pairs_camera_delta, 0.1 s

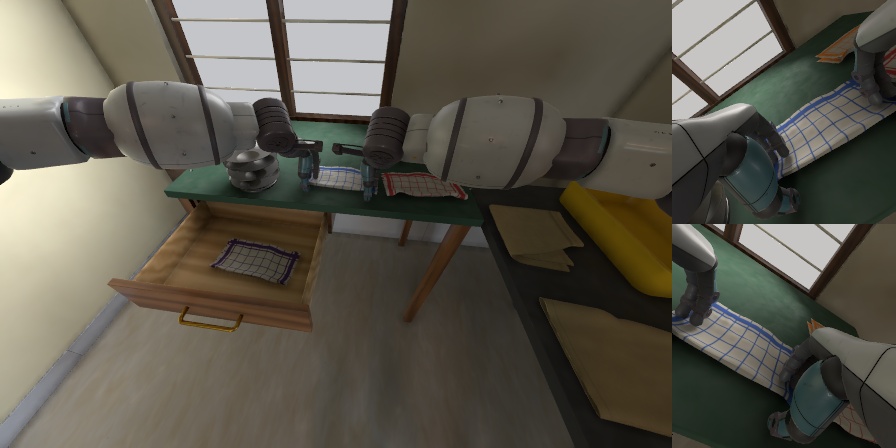R 100 -109 684, -1 67 74, 20 -72 66, 49, tips 21 23 153, 30 93 154, 6 93 154. L -83 -140 712, 3 67 74, -21 73 -65, 49, tips 21 -23 153, 30 -93 155, 6 -93 155. Base. Head 7 46. Camera 1236, 0 -70 -72

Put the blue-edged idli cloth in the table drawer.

R: position x=+0 y=+1 z=+1 grip=+1 thumb thumb_x=+0 thumb_y=+0 thumb_z=+0 index index_x=+0 index_y=+0 index_z=+0 middle middle_x=+0 middle_y=+0 middle_z=+0 | L: position x=+0 y=+2 z=+2 thumb thumb_x=+0 thumb_y=+0 thumb_z=+0 index index_x=+0 index_y=+0 index_z=+0 middle middle_x=+0 middle_y=+0 middle_z=+0 | base forward=+0 left=+0 turn_left=+0.0
